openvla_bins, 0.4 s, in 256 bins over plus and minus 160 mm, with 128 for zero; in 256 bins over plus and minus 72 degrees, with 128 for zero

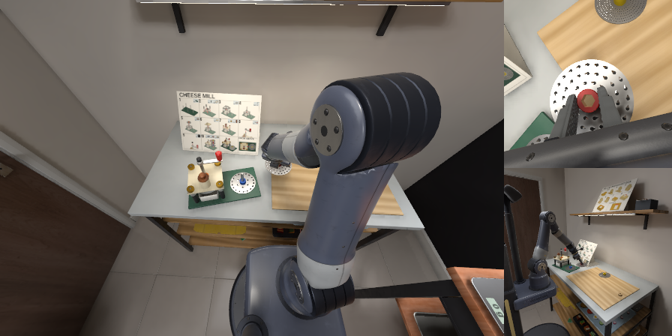R 118 -28 740, 21 17 96, 92 31 -25, 29. Base. Camera 680, 0 -62 -78

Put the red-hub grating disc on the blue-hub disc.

46 141 107 128 116 112 1 128 128 128
